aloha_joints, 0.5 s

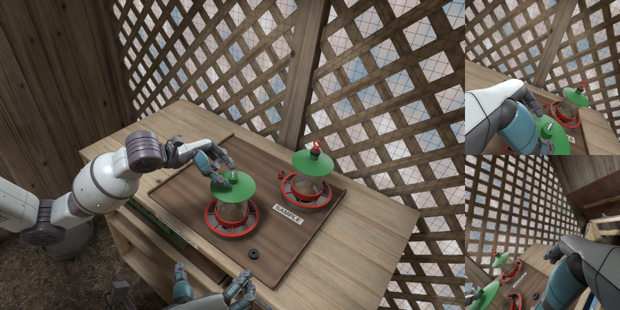R joints 61 58 -74 131 3 -47 141, 605 -46 225, 33 82 -47, 93 -37 0, 119, tips 21 -14 152, 30 130 154, 6 130 155. L joints 23 14 -4 123 -7 -81 87, 703 261 212, 67 -36 -65, -46 -89 2, 32, tips 21 -22 153, 22 -95 154, 8 -54 92. Torso joints 553. Base. Camera 554 -372 823, 19 74 -64, 97 -24 2
[0.405, 0.238, -0.071, 2.154, -0.124, -1.416, 1.514, 0.27, 0.021, -0.022, 0.153, 0.022, -0.095, 0.154, 0.008, -0.054, 0.092, 1.059, 1.009, -1.294, 2.286, 0.048, -0.817, 2.463, 1.00, 0.021, -0.014, 0.152, 0.030, 0.130, 0.154, 0.006, 0.130, 0.155, 0.553, 0.000, 0.000, 0.000]

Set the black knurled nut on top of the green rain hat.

[0.521, 0.323, -0.144, 2.225, 0.019, -1.606, 1.322, 0.27, 0.021, -0.022, 0.153, 0.021, -0.094, 0.154, 0.008, -0.054, 0.092, 1.058, 1.009, -1.295, 2.285, 0.048, -0.817, 2.463, 1.00, 0.021, -0.014, 0.152, 0.030, 0.130, 0.154, 0.006, 0.130, 0.155, 0.554, 0.000, 0.000, 0.000]
